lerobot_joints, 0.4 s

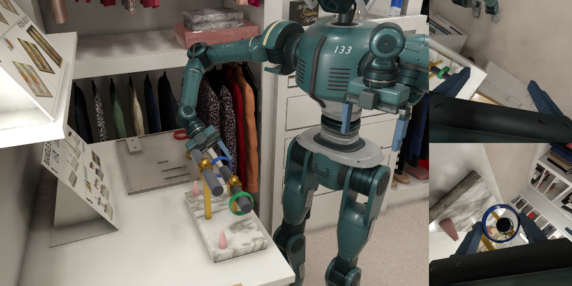R joints 69 68 -101 106 143 -38 -56, 388 -161 114, 3 85 -53, -79 35 51, 69. L joints 117 71 -90 130 -66 103 -117, 308 267 338, 0 0 -100, 0 100 0, 110. Torso joints 510. Base. Camera 1034 617 710, -56 -69 -46, -77 64 -4
{"right_j1.pos": 68.7, "right_j2.pos": 67.6, "right_j3.pos": -100.6, "right_j4.pos": 106.5, "right_j5.pos": 142.8, "right_j6.pos": -38.4, "right_j7.pos": -56.1, "right_grip.pos": 63, "left_j1.pos": 116.5, "left_j2.pos": 70.9, "left_j3.pos": -89.6, "left_j4.pos": 130.5, "left_j5.pos": -66.4, "left_j6.pos": 103.3, "left_j7.pos": -117.5, "left_grip.pos": 100, "t1.pos": 510.1, "forward.pos": 0.0, "left.pos": 0.0, "turn_left.pos": 0.0}

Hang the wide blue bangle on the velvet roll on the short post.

{"right_j1.pos": 71.1, "right_j2.pos": 63.7, "right_j3.pos": -103.0, "right_j4.pos": 105.8, "right_j5.pos": 142.8, "right_j6.pos": -35.7, "right_j7.pos": -54.1, "right_grip.pos": 54, "left_j1.pos": 116.5, "left_j2.pos": 70.9, "left_j3.pos": -89.6, "left_j4.pos": 130.5, "left_j5.pos": -66.5, "left_j6.pos": 103.3, "left_j7.pos": -117.5, "left_grip.pos": 100, "t1.pos": 510.5, "forward.pos": 0.0, "left.pos": 0.0, "turn_left.pos": 0.0}
